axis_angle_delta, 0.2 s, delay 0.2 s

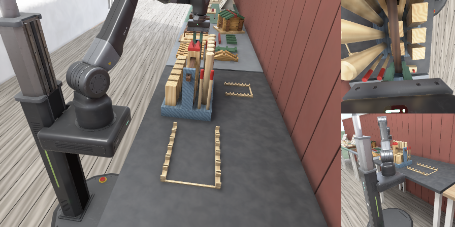R 433 530 1046, 0 0 -100, -100 3 0, 20. Base. Camera 479 -756 1454, -12 82 -56, 99 15 1

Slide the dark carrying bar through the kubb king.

position: 0.0 0.0 0.0; gripper: 3.2
base: 0.0 0.0 0.0
